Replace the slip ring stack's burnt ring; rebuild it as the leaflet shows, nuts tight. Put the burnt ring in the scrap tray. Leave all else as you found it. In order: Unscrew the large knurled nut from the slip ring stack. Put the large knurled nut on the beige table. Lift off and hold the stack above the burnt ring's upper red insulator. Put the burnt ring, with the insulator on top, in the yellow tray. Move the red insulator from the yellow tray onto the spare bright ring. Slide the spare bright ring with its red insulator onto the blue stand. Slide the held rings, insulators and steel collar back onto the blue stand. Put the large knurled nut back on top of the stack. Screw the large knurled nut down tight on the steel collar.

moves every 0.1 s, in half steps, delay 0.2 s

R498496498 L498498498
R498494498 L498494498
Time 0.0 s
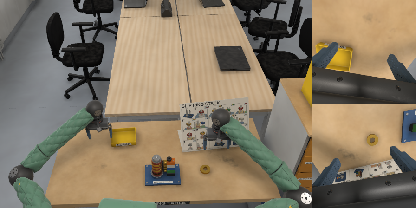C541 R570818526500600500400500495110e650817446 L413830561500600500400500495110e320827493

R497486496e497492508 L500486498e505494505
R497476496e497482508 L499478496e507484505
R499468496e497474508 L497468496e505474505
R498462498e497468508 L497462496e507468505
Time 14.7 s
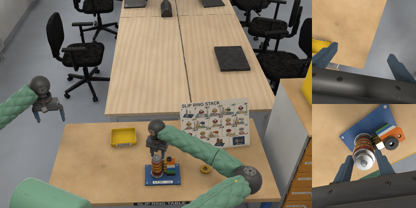C541 R494837531500600500594500467049e586778444 L364770534500600500400500496110e271767466

hold
hold
R497496499
R497496499
hold
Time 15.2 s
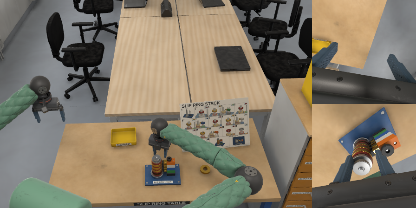C541 R496837532500600500594500466049e587778444 L364769533500600500400500496110e271767466

R493496485
R484496465
R481494454
R488494444
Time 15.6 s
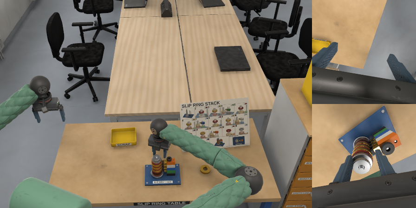C541 R494837530500600500594500466050e587778443 L364770534500600500400500496110e271767465

R503496448
R526496455
R545496473
R554496497e513492481
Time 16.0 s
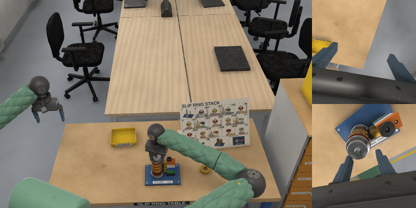C541 R495837519499600500594501467049e591778437 L363769533500600500400500496110e271767465

R547496520
R532496540
R512496550
R497496547
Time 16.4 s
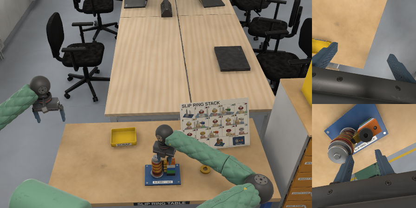C541 R504837523500600499594500467047e593776434 L365769533500600500400500496110e272767466

R479496540
R460496527
R450496505
R454496481
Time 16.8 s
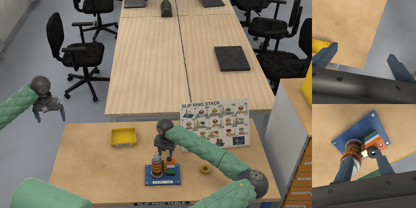C541 R500836532501600500594499466048e589777441 L364770534500600500400500496110e271767465

R459498459
R474498444
R495496445e508498490
R515496451
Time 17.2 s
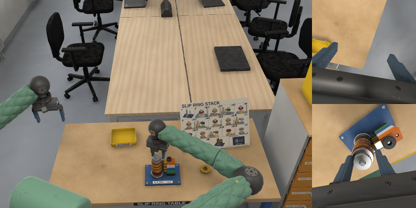C541 R492836526500600501594500466049e588778441 L363769533500600500400500495110e271767465

R534496465
R552496483
R552498507
R538498531
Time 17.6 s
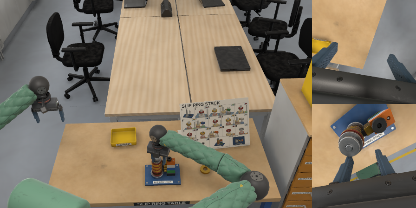C541 R499836518499600499595500468048e593776434 L364769533500600500400500496110e271767466

R523498546
R507498549
R489498543
R467498535
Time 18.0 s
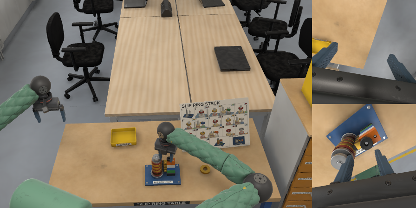C541 R505836527500600499594500467047e593776435 L364770534500600500400500496110e272767466

R455498516
R449498495e476502535
R454498471e484502523
R464498450
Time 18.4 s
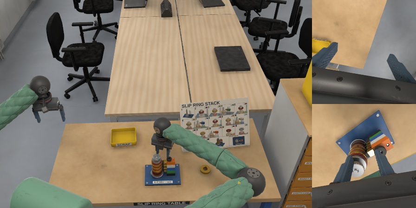C541 R496836532500600501594500465050e588776442 L364770534500600500400500496110e271767465

R487496442
R504496446
R522498457
R543498474
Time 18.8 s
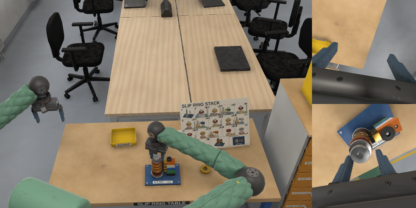C541 R492835522500600501594501467050e590777439 L363769533500600500400500496110e271767465

R549498497
R542498520
R534498540
R519498551
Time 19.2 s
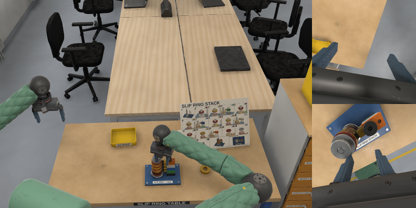C541 R501835519500600499595500468047e594776433 L364769533500600500400500496110e272767466

R497498547
R479496540
R459496525
R448496506e471506542
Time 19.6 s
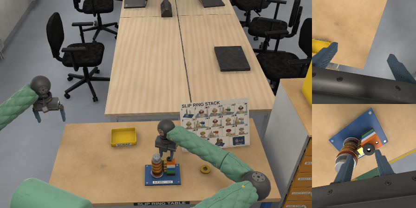C541 R503835531500600500594499466048e591776438 L364770534500600500400500496110e271767466

R451496485e480502529
R460496461
R477496445
R495496445
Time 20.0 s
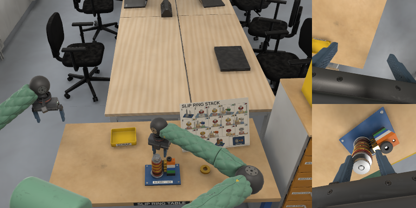C541 R494835529500600501594500466049e588776443 L363770534500600500400500495110e271767465

R501498460
R506498480
hold
hold
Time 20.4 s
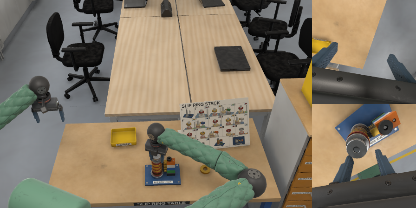C541 R492835521499600500594501467049e590777439 L364769533500600500400500496110e271767466

hold
R496500511
R489500520
R494502529
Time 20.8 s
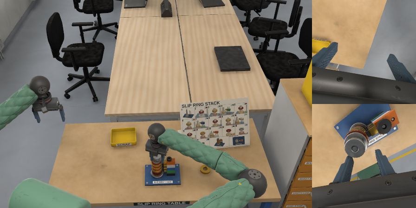C541 R492835522499600500594500467049e589777440 L364769533500600500400500496110e272767466

R498500529
R499496516
R499494503
hold
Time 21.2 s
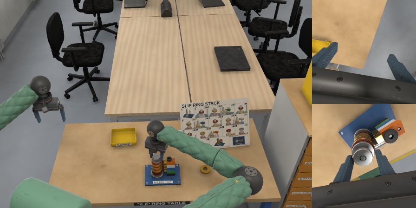C541 R492836528500600500594500466049e587778444 L364770534500600500400500496110e272767466

R498496496502500499460
R499496498500500500460
R499498498500500500460
R497498499500500500460
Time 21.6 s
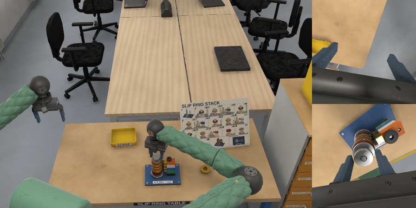C541 R492836527500600500594500467040e587777444 L364769533500600500400500496110e271767466

hold
hold
R499498498502486499500
R499498498502460499500
R499498498500434500500e493498510
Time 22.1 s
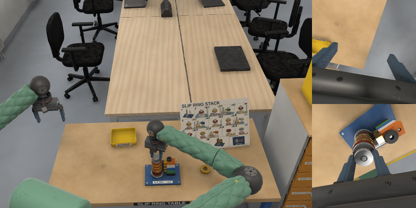C541 R491836527500600500597500475038e587777444 L364769533500600500400500496110e271767466

R499498498500414500500
R499498498500404500500
R499498498500402500500
R499498498500398500500e491498513
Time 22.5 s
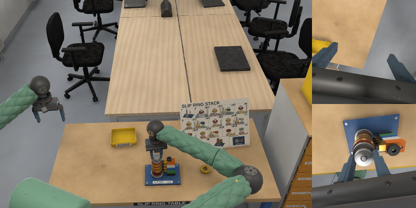C541 R491835527500600500595500530038e587777444 L364769533500600500400500496110e271767466

R499498498500402500500
R499498498500400500500
R499498498500400500500
R499498498500400500500e491496513
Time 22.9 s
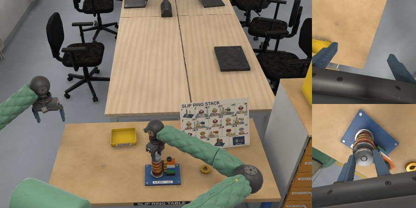C541 R491835527500600500539500592038e587776444 L364769533500600500400500496110e271767466

R499498498500398500500
R499498498500400500500
R499498498500402500500
R499498498500400500500e493500510
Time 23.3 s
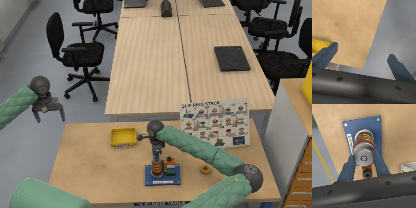C541 R492835527500600500473500596038e587775444 L364769533500600500400500496110e271767466

R498498496500402500500
R498498496500400500500
R499496498500400500500e491496513
R499496498500402500500
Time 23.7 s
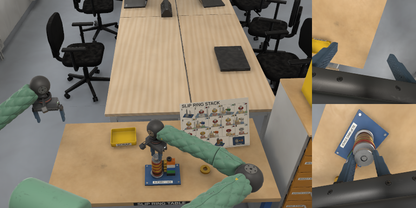C541 R492835527500600500409500542038e587774444 L364769533500600500400500496110e271767466

R498496496500402500500
R498496496500410500500
R499496498500424500500
R499496498500450500500
